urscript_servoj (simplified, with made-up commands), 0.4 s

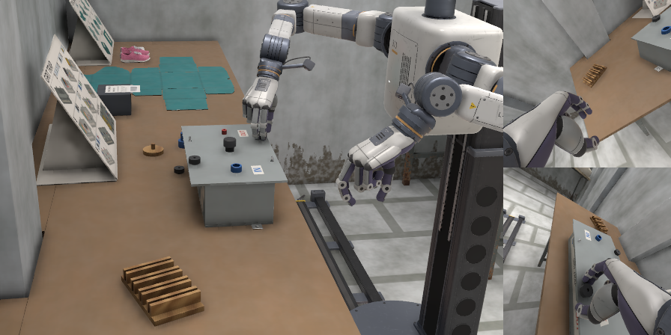R joints 90 52 -96 124 76 -49 18, 452 -89 132, 0 0 -100, 52 85 0, 43, tips 15 19 124, 24 76 126, 7 78 126, -10 40 66, -21 39 60. L joints 104 111 -89 124 85 -68 14, 379 481 218, 0 0 -100, -100 0 0, 42, tips 15 -18 124, 24 -76 126, 7 -75 126, -10 -40 66, -22 -40 59. Torso joints 656. Base. Camera 792 1525 752, -17 -90 -40, -98 18 3
right: servoj([1.5792, 0.9143, -1.6806, 2.1680, 1.3341, -0.8590, 0.3066])
right: rq_move(140)
right: set_thumb([0.015, 0.019, 0.124])
right: set_index([0.024, 0.076, 0.126])
right: set_middle([0.007, 0.078, 0.126])
right: set_ring([-0.010, 0.040, 0.066])
right: set_little([-0.021, 0.039, 0.060])
left: servoj([1.8205, 1.9406, -1.5580, 2.1688, 1.4846, -1.1949, 0.2401])
left: rq_move(142)
left: set_thumb([0.015, -0.018, 0.124])
left: set_index([0.024, -0.076, 0.126])
left: set_middle([0.007, -0.075, 0.126])
left: set_ring([-0.010, -0.040, 0.066])
left: set_little([-0.022, -0.040, 0.059])
set_torso([0.656])
set_base([0.000, 0.000, 0.0000])

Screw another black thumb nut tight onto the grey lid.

right: servoj([1.5789, 0.9169, -1.6792, 2.1636, 1.3382, -0.8567, 0.2978])
right: rq_move(144)
right: set_thumb([0.014, 0.018, 0.124])
right: set_index([0.023, 0.075, 0.126])
right: set_middle([0.006, 0.076, 0.126])
left: servoj([1.8210, 1.9416, -1.5578, 2.1700, 1.4846, -1.1948, 0.2406])
left: rq_move(143)
left: set_middle([0.007, -0.076, 0.126])
left: set_ring([-0.010, -0.040, 0.065])
left: set_little([-0.021, -0.040, 0.059])
set_base([0.000, 0.000, -0.0002])
